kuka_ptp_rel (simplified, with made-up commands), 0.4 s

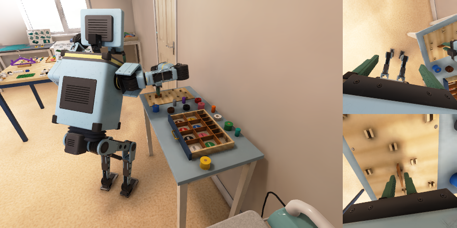R joints -47 118 70 125 88 -79 114, 426 -284 42, 0 0 -100, -80 -60 0, 24. L joints 152 17 -81 106 122 -98 94, 366 16 303, 0 0 -100, 0 -100 0, 110. Torso joints 324. Base. Camera -846 -826 720, 80 27 -54, 31 -95 -2

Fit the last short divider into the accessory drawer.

R: PTP_REL {A1 -0.92, A2 0.29, A3 -0.61, A4 -0.18, A5 -1.17, A6 0.89, A7 0.47}
